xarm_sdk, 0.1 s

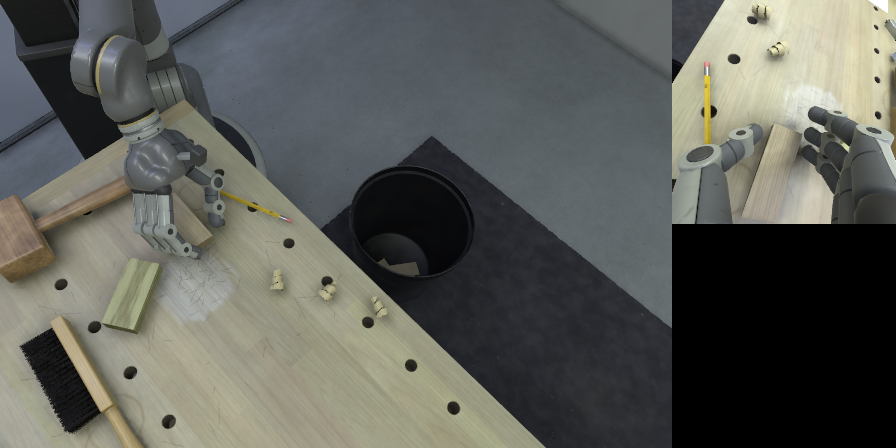R 76 -548 894, 17 -58 -79, -77 -58 25, 55, tips 0 -41 176, 30 40 178, 0 38 178, -30 38 178. Camera 118 -961 1664, 21 41 -89, 94 -32 7
arm.set_servo_cartesian([76.4, -547.8, 893.9, 162.3, -33.5, -43.2])
arm.set_gripper_position(310)
arm.move_thumb(0.0, -40.9, 175.6)
arm.move_index(30.3, 39.8, 177.8)
arm.move_middle(0.0, 37.9, 178.0)
arm.move_ring(-30.3, 37.8, 178.0)

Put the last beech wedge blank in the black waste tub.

arm.set_servo_cartesian([75.0, -549.1, 889.7, 162.1, -33.1, -43.2])
arm.set_gripper_position(271)
arm.move_thumb(0.0, -35.2, 174.7)
arm.move_index(30.3, 36.0, 178.0)
arm.move_middle(0.0, 34.0, 177.5)
arm.move_ring(-30.3, 34.0, 177.6)
